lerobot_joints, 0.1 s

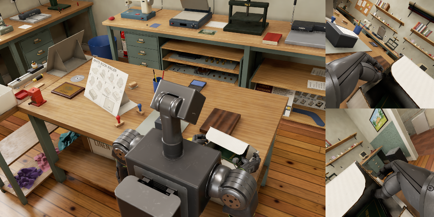R joints -2 13 -28 105 -57 -42 151, 542 -119 113, 86 48 -20, 49 -87 0, 38, tips 13 13 104, 19 65 106, 5 63 105, -11 63 102, -24 62 93. L joints 5 21 -34 103 -50 -39 155, 559 112 117, 78 -59 -19, -60 -80 -1, 0, tips 15 -35 104, 18 -46 106, 0 -47 106, -9 -37 101, -23 -40 91. Torso joints 830. Base. Camera -502 -368 1155, 66 47 -58, 53 -84 -7
{"right_j1.pos": -1.7, "right_j2.pos": 12.7, "right_j3.pos": -28.2, "right_j4.pos": 105.2, "right_j5.pos": -57.4, "right_j6.pos": -41.9, "right_j7.pos": 151.4, "right_grip.pos": 47, "right_thumb_x.pos": 12.7, "right_thumb_y.pos": 13.5, "right_thumb_z.pos": 104.2, "right_index_x.pos": 19.1, "right_index_y.pos": 65.5, "right_index_z.pos": 105.5, "right_middle_x.pos": 4.5, "right_middle_y.pos": 63.1, "right_middle_z.pos": 105.3, "right_ring_x.pos": -10.9, "right_ring_y.pos": 62.5, "right_ring_z.pos": 102.0, "right_little_x.pos": -23.7, "right_little_y.pos": 62.2, "right_little_z.pos": 92.6, "left_j1.pos": 4.9, "left_j2.pos": 21.3, "left_j3.pos": -34.3, "left_j4.pos": 103.3, "left_j5.pos": -50.4, "left_j6.pos": -39.2, "left_j7.pos": 155.0, "left_grip.pos": 0, "left_thumb_x.pos": 14.9, "left_thumb_y.pos": -35.3, "left_thumb_z.pos": 104.1, "left_index_x.pos": 18.2, "left_index_y.pos": -46.5, "left_index_z.pos": 105.7, "left_middle_x.pos": 0.0, "left_middle_y.pos": -46.8, "left_middle_z.pos": 106.2, "left_ring_x.pos": -9.3, "left_ring_y.pos": -37.0, "left_ring_z.pos": 100.6, "left_little_x.pos": -22.7, "left_little_y.pos": -40.2, "left_little_z.pos": 90.7, "t1.pos": 829.6, "forward.pos": 0.0, "left.pos": 0.0, "turn_left.pos": 0.0}

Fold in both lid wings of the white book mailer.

{"right_j1.pos": -1.7, "right_j2.pos": 12.8, "right_j3.pos": -28.2, "right_j4.pos": 105.2, "right_j5.pos": -57.3, "right_j6.pos": -41.9, "right_j7.pos": 151.3, "right_grip.pos": 68, "right_thumb_x.pos": 12.7, "right_thumb_y.pos": 5.2, "right_thumb_z.pos": 104.0, "right_index_x.pos": 18.3, "right_index_y.pos": 73.5, "right_index_z.pos": 105.4, "right_middle_x.pos": 4.0, "right_middle_y.pos": 72.6, "right_middle_z.pos": 105.6, "right_ring_x.pos": -10.9, "right_ring_y.pos": 73.0, "right_ring_z.pos": 101.9, "right_little_x.pos": -24.0, "right_little_y.pos": 72.9, "right_little_z.pos": 92.2, "left_j1.pos": 5.1, "left_j2.pos": 21.9, "left_j3.pos": -34.6, "left_j4.pos": 103.3, "left_j5.pos": -48.8, "left_j6.pos": -38.8, "left_j7.pos": 154.5, "left_grip.pos": 0, "left_thumb_x.pos": 21.6, "left_thumb_y.pos": -63.8, "left_thumb_z.pos": 88.2, "left_index_x.pos": 16.3, "left_index_y.pos": -28.9, "left_index_z.pos": 97.6, "left_middle_x.pos": 3.9, "left_middle_y.pos": -33.7, "left_middle_z.pos": 99.6, "left_ring_x.pos": -9.7, "left_ring_y.pos": -37.2, "left_ring_z.pos": 100.5, "left_little_x.pos": -22.7, "left_little_y.pos": -40.3, "left_little_z.pos": 90.7, "t1.pos": 829.5, "forward.pos": 0.0, "left.pos": 0.0, "turn_left.pos": 0.0}
